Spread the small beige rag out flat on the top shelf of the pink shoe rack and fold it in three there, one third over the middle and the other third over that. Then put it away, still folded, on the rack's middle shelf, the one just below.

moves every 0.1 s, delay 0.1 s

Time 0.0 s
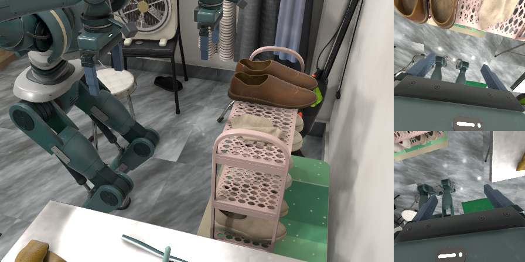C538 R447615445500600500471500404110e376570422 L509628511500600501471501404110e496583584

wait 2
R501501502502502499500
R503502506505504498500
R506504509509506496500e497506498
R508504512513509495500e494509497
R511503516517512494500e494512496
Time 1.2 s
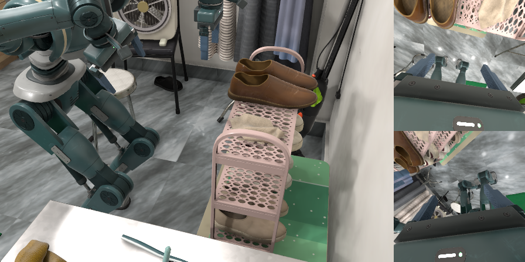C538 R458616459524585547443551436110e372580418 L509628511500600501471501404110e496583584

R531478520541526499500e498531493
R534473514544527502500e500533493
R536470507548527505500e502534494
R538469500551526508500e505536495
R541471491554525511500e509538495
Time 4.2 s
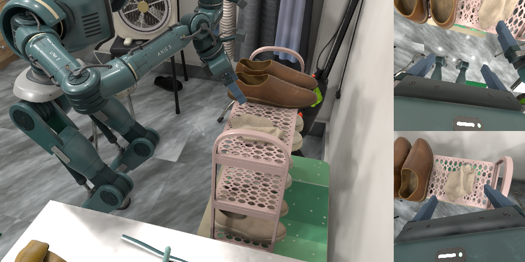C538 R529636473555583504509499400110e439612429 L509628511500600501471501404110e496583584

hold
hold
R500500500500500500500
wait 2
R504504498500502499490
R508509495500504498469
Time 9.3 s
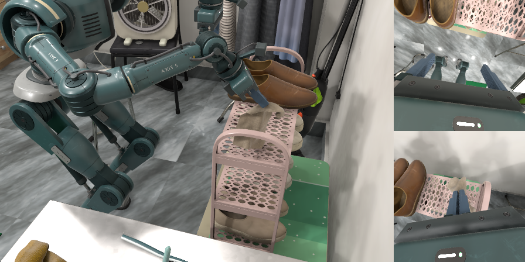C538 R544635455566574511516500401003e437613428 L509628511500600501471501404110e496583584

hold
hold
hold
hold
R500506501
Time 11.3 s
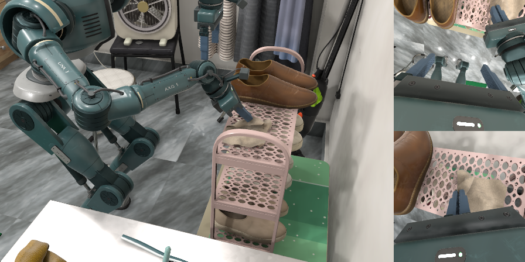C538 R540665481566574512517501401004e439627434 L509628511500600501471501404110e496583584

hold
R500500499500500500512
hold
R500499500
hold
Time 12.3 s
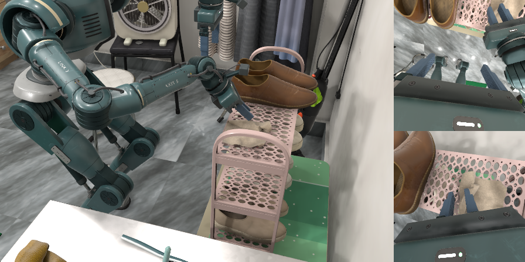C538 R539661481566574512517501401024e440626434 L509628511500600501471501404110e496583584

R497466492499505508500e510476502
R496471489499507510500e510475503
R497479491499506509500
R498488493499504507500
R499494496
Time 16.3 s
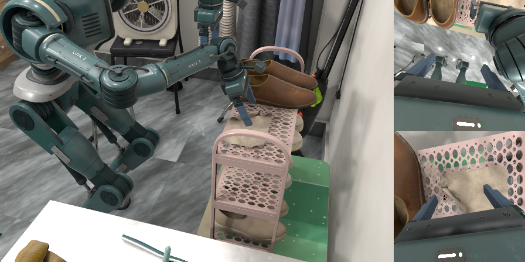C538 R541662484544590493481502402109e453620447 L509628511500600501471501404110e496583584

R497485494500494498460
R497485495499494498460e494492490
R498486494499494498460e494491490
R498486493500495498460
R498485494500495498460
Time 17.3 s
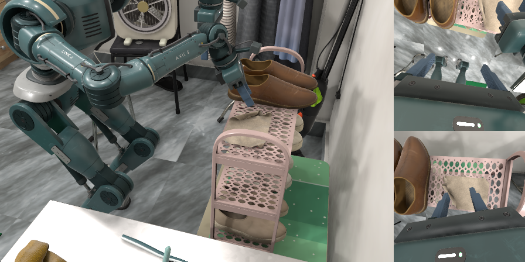C538 R538646478552586502503500400043e447614437 L509628511500600501471501404110e496583584

R499495498
R499498499
hold
hold
hold
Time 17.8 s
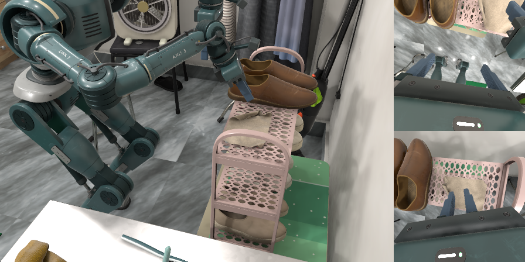C538 R537643476553585504506500400022e445614435 L509628511500600501471501404110e496583584

R508520507504485500493 L500500501
R514539514508472499490 L500500502
R513544513508472499500 L501500503
R510538511506479500500 L500499505
R506531507504488500500 L500498507
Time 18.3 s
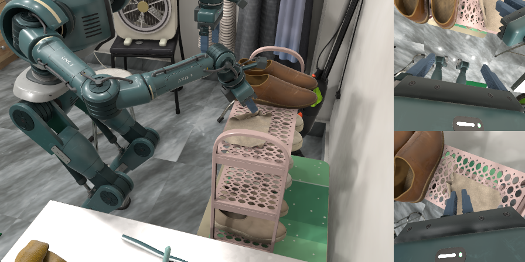C538 R542658481549583528539508408012e445621437 L509628512500600501471501404110e496583585

R502527503 L500499508
R499523500500499500500e498507501 L500499509
R499518500499499500513 L500499510
R499510502498500499500 L500499511
R496505505497500498525 L500498512
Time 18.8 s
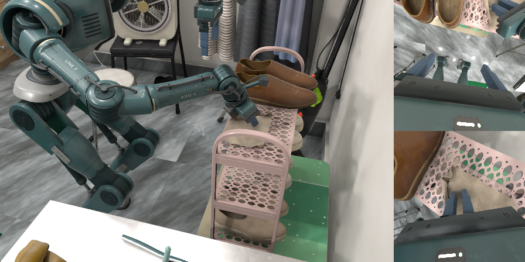C538 R543669482547582533546509412018e446627440 L509627517500600501471501404110e497583589

R496505505496501499500 L501498513
R496506505497501500520 L501499514
R496505506 L501499514
R496505506498500501518 L501498515
R495505507 L501498515
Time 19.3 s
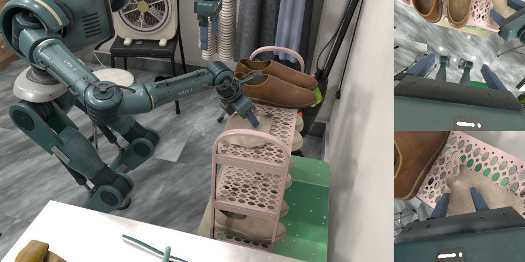C538 R542669486549582529545504411056e445627439 L509626524500600501471501404110e498583597

R495505506499500501518 L500498516
R496505506 L501498515
R496505506500501501517 L501498515
R496505507500501501500 L501498515
R495505506500500501517 L501498516
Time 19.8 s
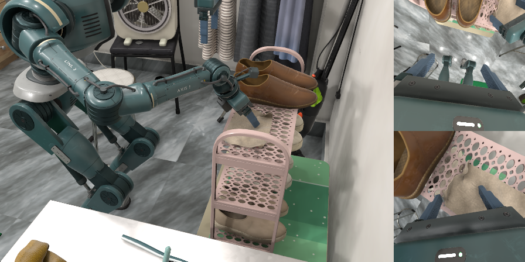C538 R540669490550582527545501411091e445628440 L509624534500600501471501404110e498583606

R495505507 L501498515
R496505506 L500498514
L500499513
R497502503 L501499513
R498490502 L501499511
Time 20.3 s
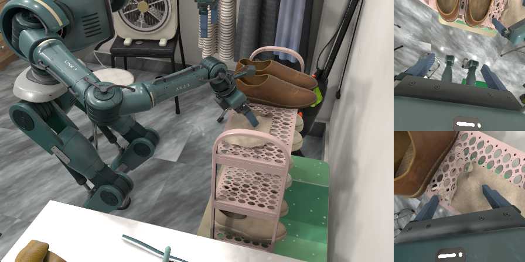C538 R538669492550582527546501411104e445628440 L509624541500600501471501404110e497583612

R501477500501503502472 L501498510
R509479492500518504500 L500498509
R514492486500534508460 L500499509
R517500483501539510463e520488521 L500500507
R516500483501537509460 L500499505
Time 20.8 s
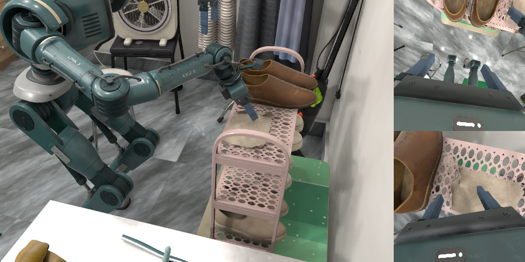C538 R542663488549587512514505401075e449624443 L510623546500600501471501404110e496584617

R513499485502533507462 L500499504
R510500488503528505500
R506500492502517503500 L500500501
R502500497500506501500
hold
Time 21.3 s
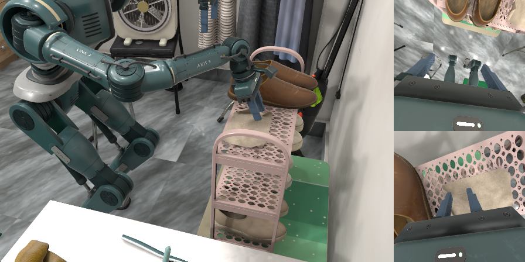C538 R548663482540592494467509406033e457620453 L510623548500600501471501404110e496584619

hold
R504500496501508501487
R506500493503516503480
R506500494503516503500
R504501495502511502490
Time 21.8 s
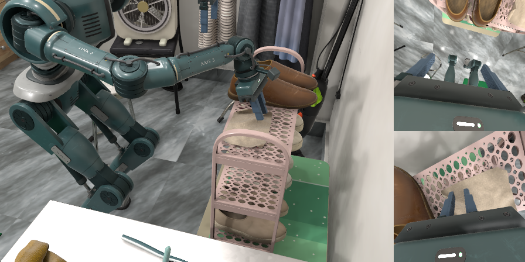C538 R549663480536593491453510412018e459619456 L510623548500600501471501404110e496584619

R503503497501506501500
R501506498500503500500
R500516500
R500523501500500500513
R502517503498500501500
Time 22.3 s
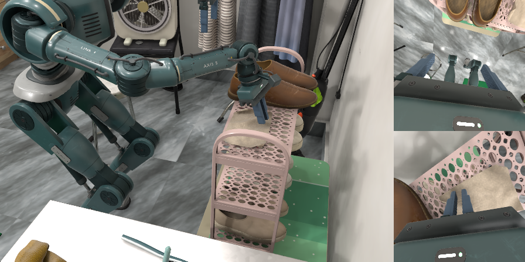C538 R550668479534593489446510417012e460620459 L510623547500600501471501404110e496584619

R504505505497500502521
R504503506497500503500
R503503505498500502517
R504503506498500501500
R504502506499500501517
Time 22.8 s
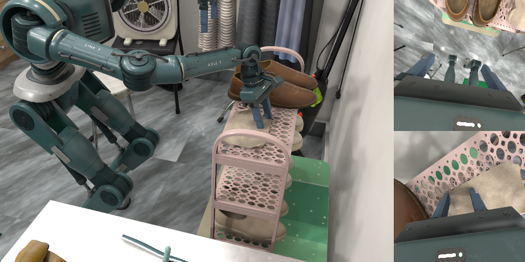C538 R552670482531594485445505416050e463620466 L510623548500600501471501404110e496584619

R504502506
R504502505500500500516
R504502506
R504502506499500501500
R503502504
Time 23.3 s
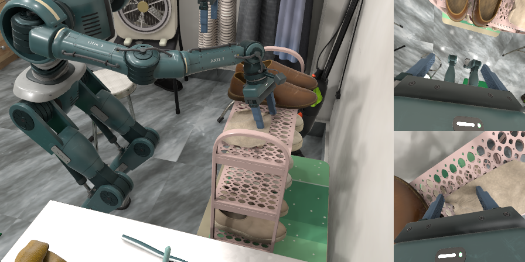C538 R554670485530594483445503416076e465619472 L510623548500600501471501404110e496584619

R502499502
R500487500
R499473499500499499490
R493469495499491497487e493491468
R485475491498483496479e486496452
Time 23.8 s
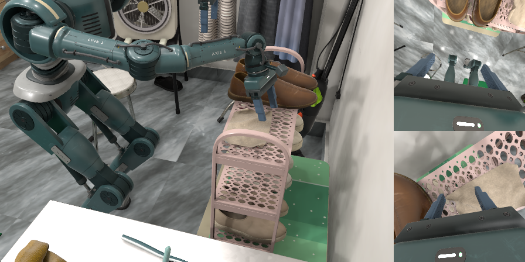C538 R554663486531593483447503415066e465616473 L510623548500600501471501404110e496584619

R481479489497480495500 Le499497500
R480479490497479494483
R480479490498479494500
R480480489498479495485
R482480490499481495500
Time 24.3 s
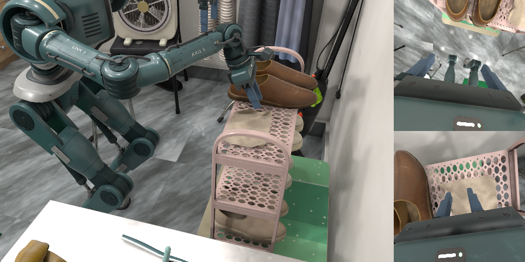C538 R544651480546588493482501402032e455615448 L510623547500600501471501404110e495583619

R484482492499483495494
R488487494500487496500
R493492496500492498500
R497496498500496499500
hold
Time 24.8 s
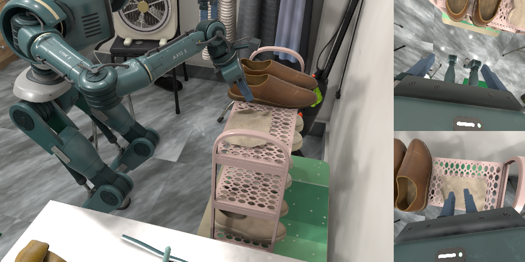C538 R537643477553585503506500400022e446614436 L510623547500600501471501404110e495583619

hold
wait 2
R502519514504498493494
R503537527508496487490
R502543528508496487500
R502536521506497489500e489525499
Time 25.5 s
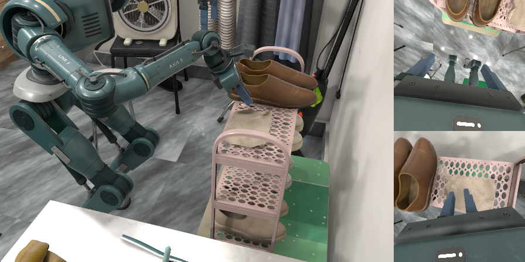C538 R538651482561579510510505401022e443621435 L510623547500600501471501404110e495583619

R501531512504498494500
R500527505
R500524502
R499519501499500499513
R499511503498500499500
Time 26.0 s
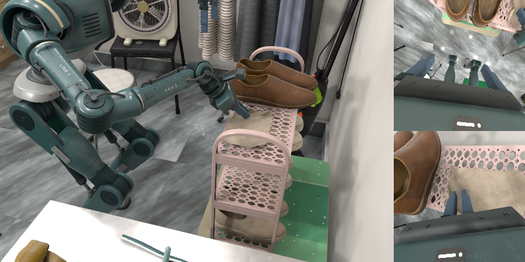C538 R539668488568572516514510401012e439632436 L510623547500600501471501404110e495583619

R499505505497500500522
R499505506496500501500
R498505506497500501517
R498505507498500501500
R498505507499501501517
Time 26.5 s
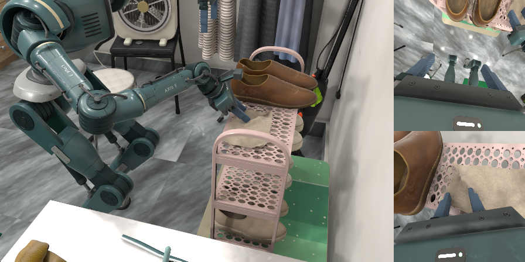C538 R538669491569571513514505401046e440632437 L510623547500600501471501404110e495583619

R498505507
R498505507499500502517
R498505508
R499504506
R499504504
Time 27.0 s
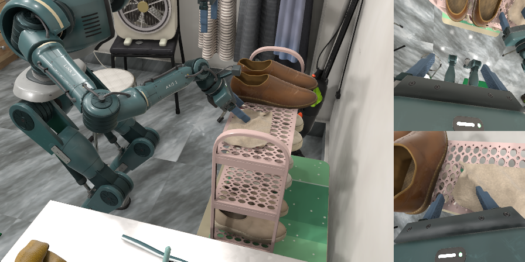C538 R538669495569571511514502401076e442633440 L510623548500600501471501404110e495583619

R499502503
R499489501501500501500
R499476499501501501487
R500471491500503502500e505482496
R500477484499506505474
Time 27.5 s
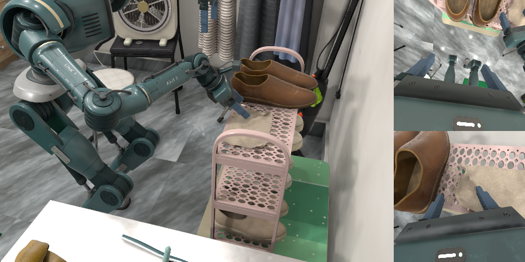C538 R537664496569572511513503401075e443631439 L510623547500600501471501404110e495583619

R500481479499508506500
R500481479499508506480
R500481479499508506500
R501481479499508505485
R501483480499507505500
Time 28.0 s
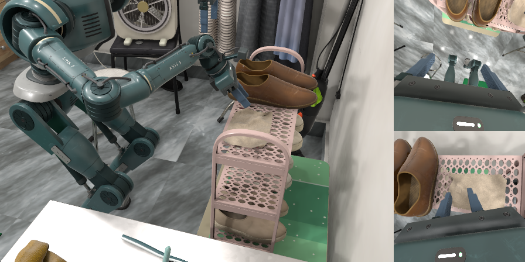C538 R537653486562578501500502400037e445623438 L510623547500600501471501404110e495583619

R500485483499507505494
R500488488500505504500
R500493493500503502500
R500497496
hold
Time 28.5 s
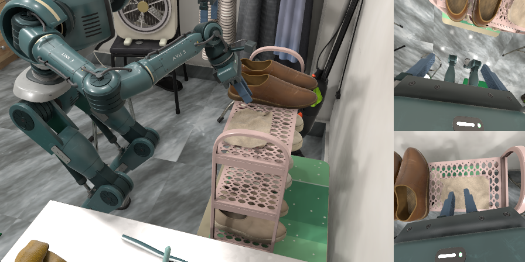C538 R538646478556583495490501401022e447618438 L510623547500600501471501404110e495583619

hold
hold
R502503499500502500509
R505507499500503500530
R508512498500505500500
R510516497500507500534
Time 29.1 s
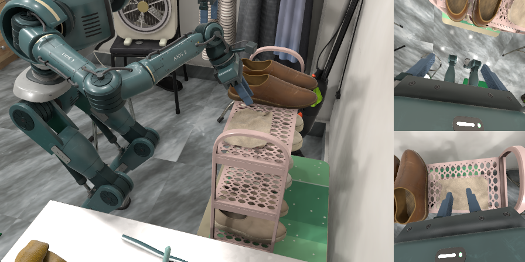C538 R539648477556583493486500401041e448619439 L510623547500600501471501404110e495583619

R510517497499507500500
R509517497500506500527
R507518497500506500500
R506518498500505500513
R504518499500503500500e502504504
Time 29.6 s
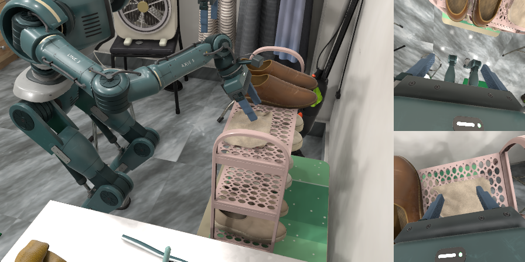C538 R543656475554583486475500403081e450622443 L510623547500600501471501404110e495583619

R502518499
R501518500
R500518501
R500518500
R500517500
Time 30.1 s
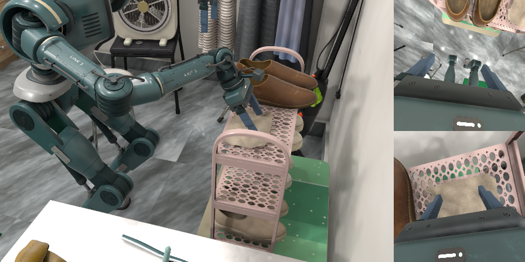C538 R545666475554583485472500404085e450625445 L510623547500600501471501404110e495583619

R498511501500497500500
R495505502500493500500
R492505502500489501500
R490505502500485501503
R489505502499483501503
